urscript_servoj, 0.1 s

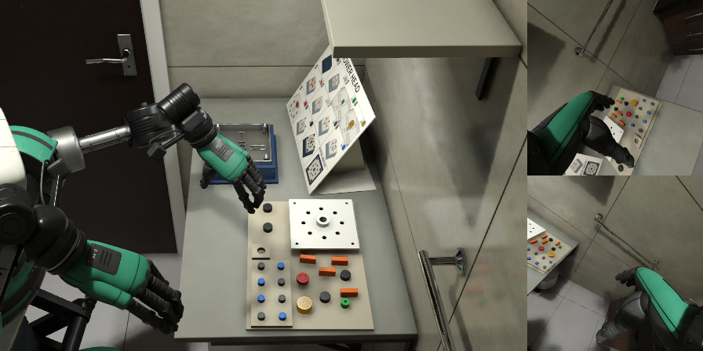R joints 137 52 -64 87 -91 116 -145, 438 -272 484, 0 0 -100, 100 0 0, 96, tips 15 -12 123, 21 106 124, 4 106 125, -13 107 122, -28 104 102. L joints 97 32 -46 98 68 -107 24, 526 113 312, 1 13 -99, -89 45 5, 96, tips 15 12 123, 21 -106 124, 4 -106 125, -13 -107 122, -28 -104 102. Torso joints 206. Base. Camera 633 -709 1154, -3 72 -69, 100 5 1
servoj([2.3864, 0.9043, -1.1250, 1.5254, -1.5900, 2.0161, -2.5248]) # right
rq_move(0) # right
set_thumb([0.015, -0.012, 0.123]) # right
set_index([0.021, 0.106, 0.124]) # right
set_middle([0.004, 0.106, 0.125]) # right
set_ring([-0.013, 0.107, 0.122]) # right
set_little([-0.028, 0.104, 0.102]) # right
servoj([1.6922, 0.5618, -0.7983, 1.7177, 1.1806, -1.8602, 0.4138]) # left
rq_move(0) # left
set_thumb([0.015, 0.012, 0.123]) # left
set_index([0.021, -0.106, 0.124]) # left
set_middle([0.004, -0.106, 0.125]) # left
set_ring([-0.013, -0.107, 0.122]) # left
set_little([-0.028, -0.104, 0.102]) # left
set_torso([0.206])
set_base([0.000, 0.000, 0.0000])

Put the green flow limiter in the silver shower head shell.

servoj([2.3868, 0.9030, -1.1255, 1.5230, -1.5906, 2.0160, -2.5259]) # right
servoj([1.6931, 0.5608, -0.7986, 1.7154, 1.1805, -1.8602, 0.4127]) # left
set_base([0.033, 0.005, 0.0122])
